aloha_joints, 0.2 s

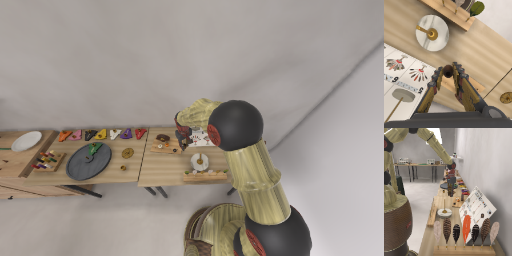R joints -36 15 30 93 0 41 -8, 483 335 169, 1 1 -100, -69 72 0, 26. Torso joints 253. Base. Camera 51 209 937, 61 11 -79, 17 -98 0
[-0.635, 0.260, 0.529, 1.619, 0.004, 0.715, -0.135, 0.20, 0.253, 0.000, 0.000, 0.000]

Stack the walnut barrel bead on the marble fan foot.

[-0.571, 0.171, 0.538, 1.704, -0.002, 0.723, -0.203, 0.13, 0.253, 0.000, 0.000, 0.000]
